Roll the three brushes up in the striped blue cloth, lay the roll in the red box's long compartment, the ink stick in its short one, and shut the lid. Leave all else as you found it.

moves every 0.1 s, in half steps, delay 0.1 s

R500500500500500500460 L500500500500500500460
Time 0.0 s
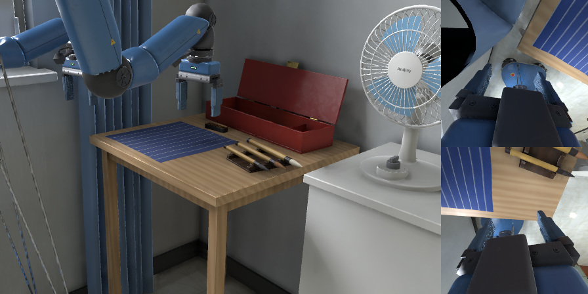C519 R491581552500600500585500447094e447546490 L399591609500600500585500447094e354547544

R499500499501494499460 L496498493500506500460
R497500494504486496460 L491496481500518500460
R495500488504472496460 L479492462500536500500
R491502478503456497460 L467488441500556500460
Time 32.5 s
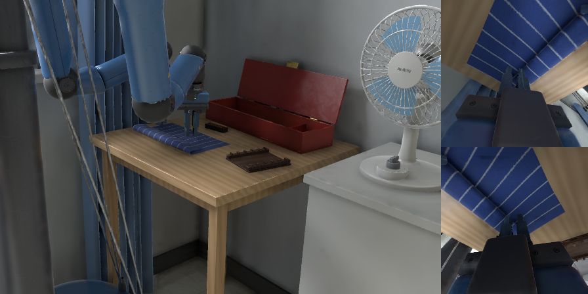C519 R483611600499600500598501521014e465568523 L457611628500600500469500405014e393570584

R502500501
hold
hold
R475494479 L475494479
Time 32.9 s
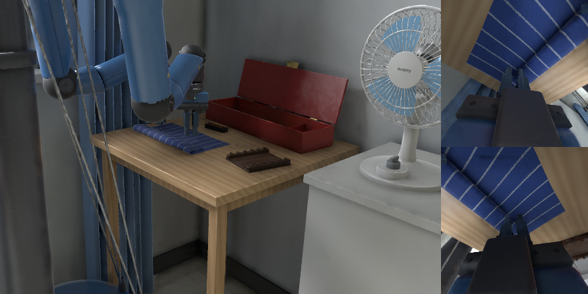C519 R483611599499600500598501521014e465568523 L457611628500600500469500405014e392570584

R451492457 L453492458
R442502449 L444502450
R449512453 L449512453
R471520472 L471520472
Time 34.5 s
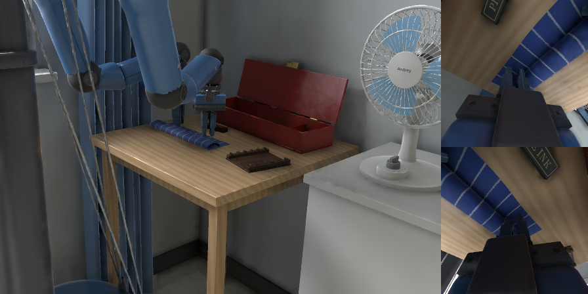C519 R496614611499600499598501521014e471563536 L470614640499600500469499405014e406567594

hold
L498498499
hold
hold
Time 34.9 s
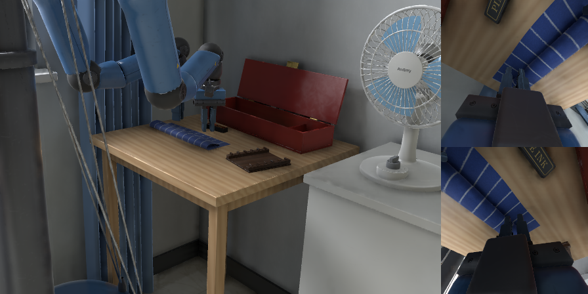C519 R496610611500600500598500521014e471563536 L470610640500600500469500405014e406567594

hold
R473494476 L473494476
R446492454 L447492452
R438500444 L438502441
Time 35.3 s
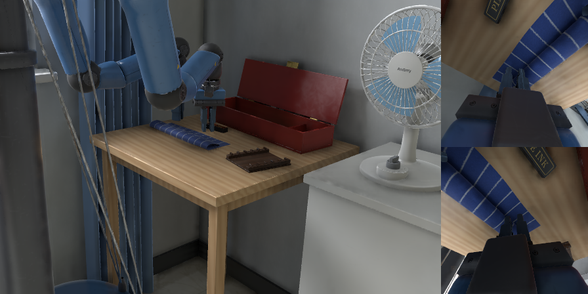C519 R494610609499600500598501521014e470564534 L468610639500600500469500405014e404568593

R444512450 L443512447
R466520469 L466520469
R493522493 L493522493
R524516522 L524516522
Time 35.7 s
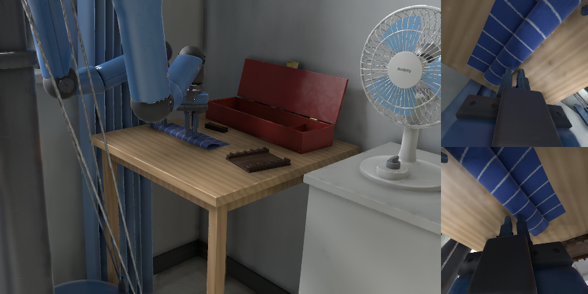C519 R483612599500600500598500521014e465568523 L457612628500600501469501405014e392570584

R549506546500500500500 L549506546
R559504552 L558504554
R561504553 L560504555
R559506552 L561506553
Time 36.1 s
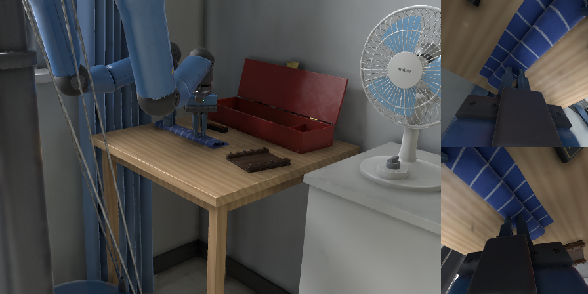C519 R490614605500600500598500521014e469565531 L463614634500600500469500405014e401569590

R559506552 L559506552
R559506552 L558506554
R556502550 L555502552
R533486530 L533486530
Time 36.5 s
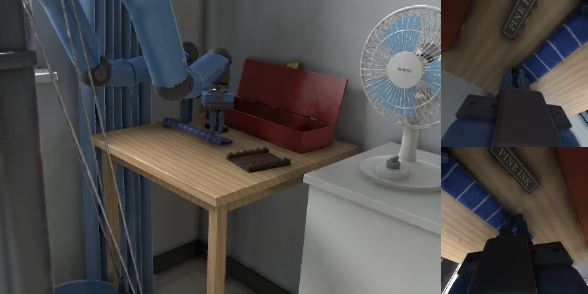C519 R504614618499600500598501521014e476558544 L478615647499600500469499405014e414563601

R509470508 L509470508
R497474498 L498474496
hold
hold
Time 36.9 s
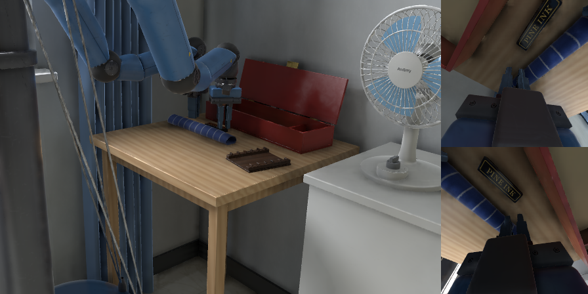C519 R508611622500600500598500521014e478556548 L482611651500600500469500405014e419561604

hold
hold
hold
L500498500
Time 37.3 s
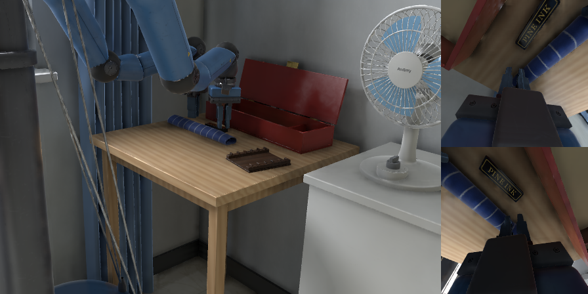C519 R508611622500600500598500521014e478556548 L482611651500600500469500405014e418561604

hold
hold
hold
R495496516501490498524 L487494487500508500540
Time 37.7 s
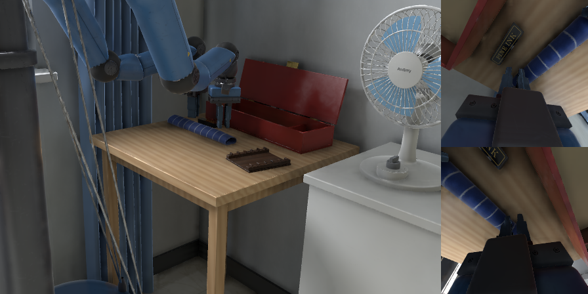C519 R508610622500600500598500521014e478556548 L482610651500600500469500405014e419561604

R488490533502478497500 L471488472500516500540
R480486546502468494500 L456488458500526500540
R474484555502462494500 L448488448500536500540
R475484562504460493500 L444492443500544500539
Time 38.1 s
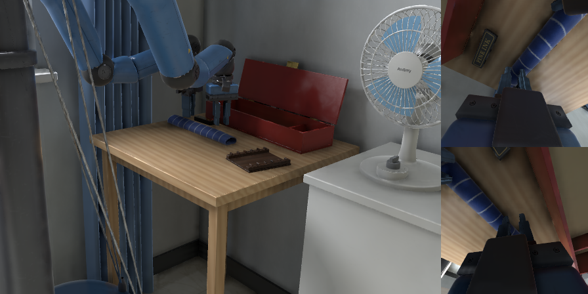C519 R506609628502600501594498535029e478553552 L477609645500600500458500409025e413564599

R476488560504464493500 L445498446500546500500
R476492560503468495500 L454500454499540502500
R475496562502472497500 L466500464499530502500
R478504557502478497500 L481502481500516500500
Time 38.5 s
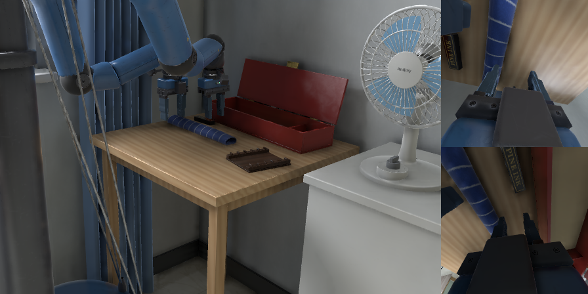C519 R500606642506600504580493560038e476545562 L465608634500600501431500428064e401569590

R480508549504482498500
R487512532503490499500
R493516515501496498500 L502500501499500502500
R497510505501498498500 L500498500
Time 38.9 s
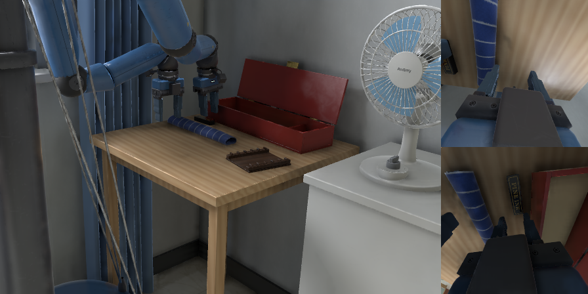C519 R496608652507600507571491570038e475535571 L463608632500600501426501433064e398569588

hold
hold
L500500500
R499500502502500501500
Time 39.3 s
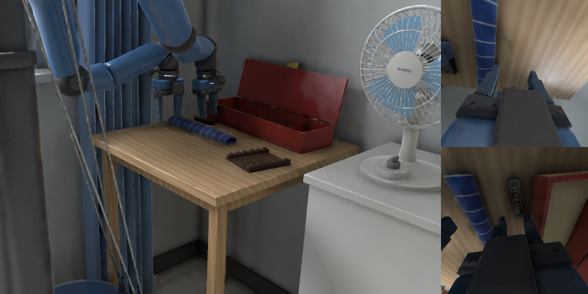C519 R495609653507599507570490570038e475534572 L463608631500600500426500433064e399569588

R492502516510502504500
R484502533517504504500
R481506538518506505500
R482510536518506505500
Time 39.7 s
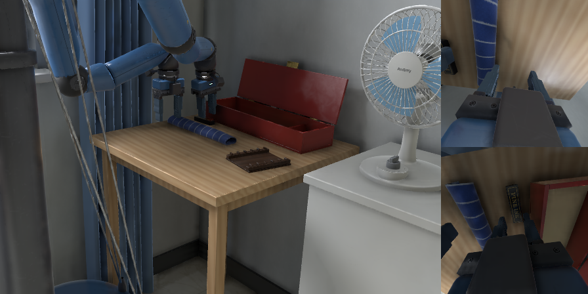C519 R494610657506599514572486568038e474535572 L463608632499600500426500433064e399569588

R488516523
R495522508504500500500
R498524503
R500520500
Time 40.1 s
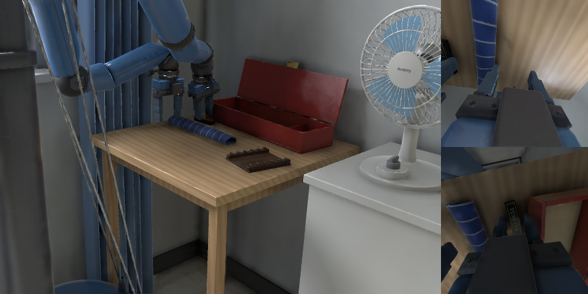C519 R491614662504598522574482565038e474532574 L463608632500600500426500433064e399569588

R500508500
hold
R500500500
hold
